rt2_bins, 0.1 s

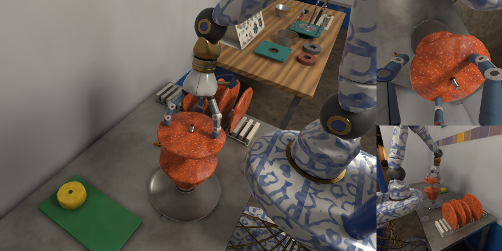R 387 122 296, -8 26 -96, -26 93 27, 132, tips 0 -74 147, 64 35 146, -65 36 146. Base. Camera 173 558 767, 33 -62 -71, -85 -53 7

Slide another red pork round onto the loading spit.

0 128 128 116 128 128 128 23 128 128 128 128 128 128 128 128 128 128 128 128
